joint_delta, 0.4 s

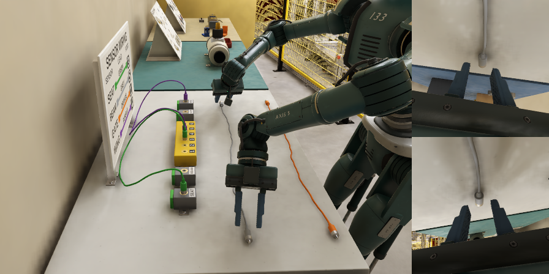R joints 67 43 -90 95 41 -104 -46, 485 -339 33, 14 -64 -75, 98 19 2, 34. L joints 91 47 -123 95 57 -87 -41, 478 405 37, 11 65 -75, -99 17 0, 34. Torso joints 446. Base. Camera 590 1045 568, -3 -89 -45, -100 3 0

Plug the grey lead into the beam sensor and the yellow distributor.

R481493492475484526503500 L466496504475479519505500 T501 B500500500
